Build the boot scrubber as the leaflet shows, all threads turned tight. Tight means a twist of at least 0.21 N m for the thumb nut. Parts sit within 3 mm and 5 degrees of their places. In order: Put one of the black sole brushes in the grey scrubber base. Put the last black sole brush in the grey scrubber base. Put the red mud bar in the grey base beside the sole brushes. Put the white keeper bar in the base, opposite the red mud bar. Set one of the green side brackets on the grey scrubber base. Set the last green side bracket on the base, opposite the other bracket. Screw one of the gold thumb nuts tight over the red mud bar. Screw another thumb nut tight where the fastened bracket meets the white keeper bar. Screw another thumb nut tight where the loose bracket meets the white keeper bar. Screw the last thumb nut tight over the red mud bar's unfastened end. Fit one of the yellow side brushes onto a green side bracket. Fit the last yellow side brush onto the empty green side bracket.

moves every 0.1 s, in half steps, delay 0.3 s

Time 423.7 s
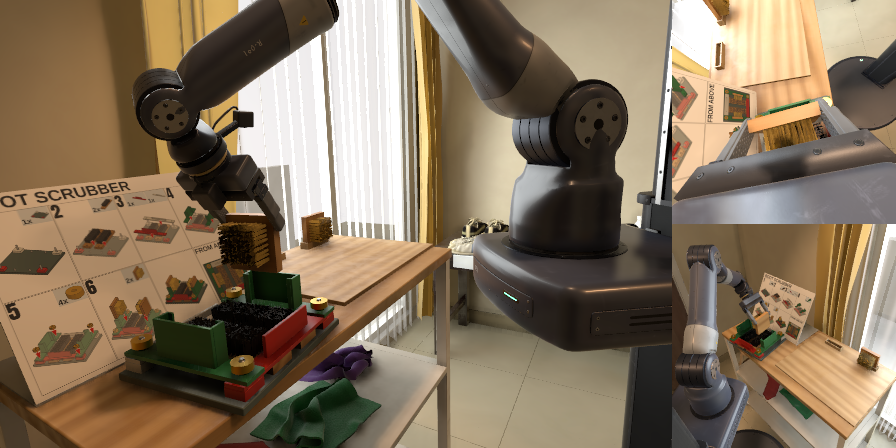C511 R464533414529577557590499456089e514437391

hold
R502498502
hold
R501498504
R501498504
R501498504
hold
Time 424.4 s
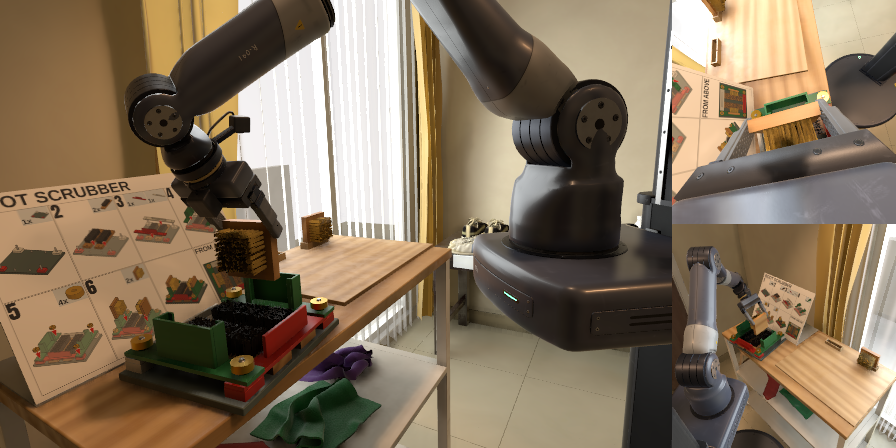C511 R464533413529577557590499456089e514438391

hold
R510500514
R516502529
R520502540
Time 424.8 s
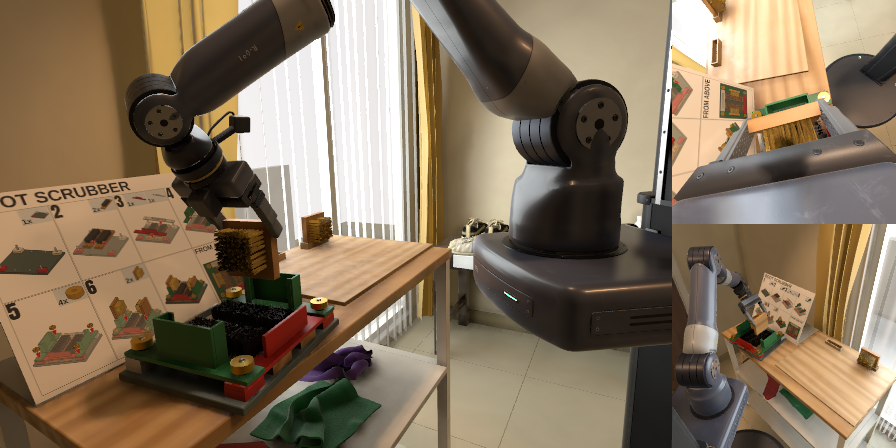C511 R464533414529577557590499456089e514438391

R520502542
R517502533
R513500522
R506502511
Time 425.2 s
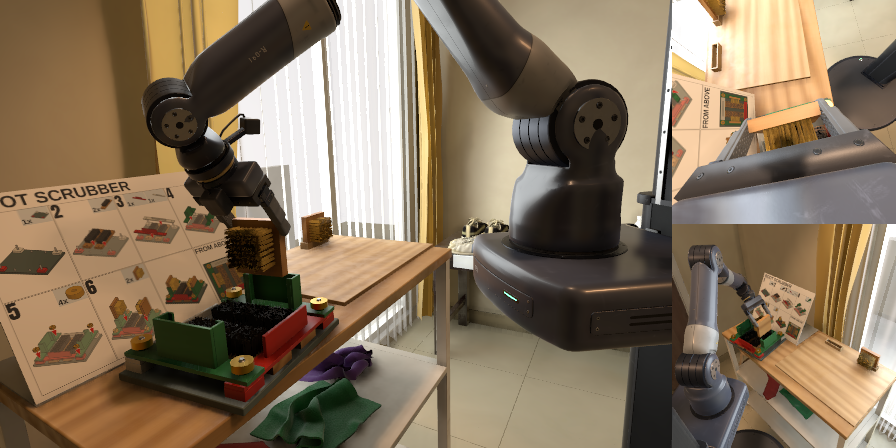C511 R467534420528577557590499456089e515436394

R503504505
R502508500
R502508500
R502510500
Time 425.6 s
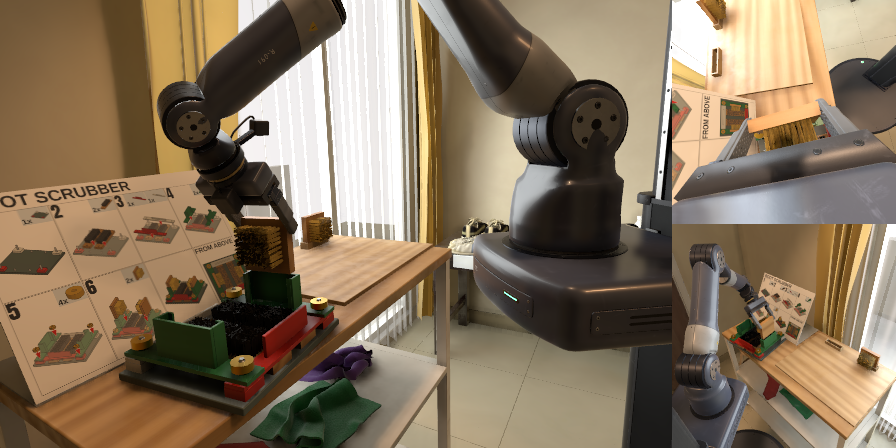C511 R469535424528577557590499456089e516435396

R502510500
R502506500
hold
hold
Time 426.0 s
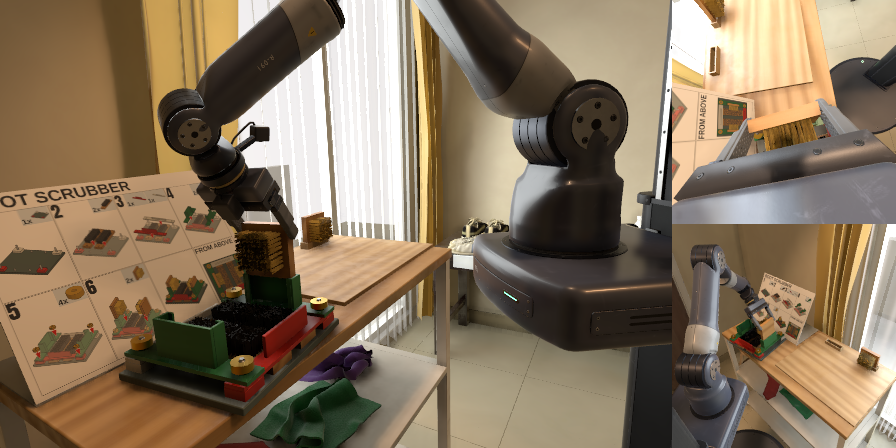C511 R469538424529577557590499456089e515436396

R502512500
R502526500
R502534500
R502534502
R502532502
